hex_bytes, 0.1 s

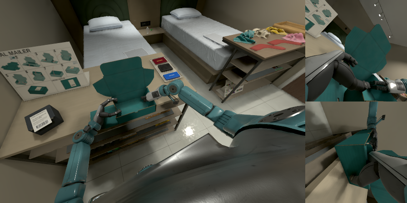R -21 530 430, -23 78 58, -93 0 -37, 26, tips 16 36 123, 21 79 125, 4 75 125. L -205 484 330, 90 3 43, 42 13 -90, 69, tips 22 -6 125, 21 -90 126, 7 -89 125. Base. Head -27 53. Camera 562, 0 80 60, 100 0 0

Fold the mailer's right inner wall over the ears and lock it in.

800800800800800800EB27FF8147FD8007EF80780080080080080080080080080041A800800800800800800800800800800800800800800
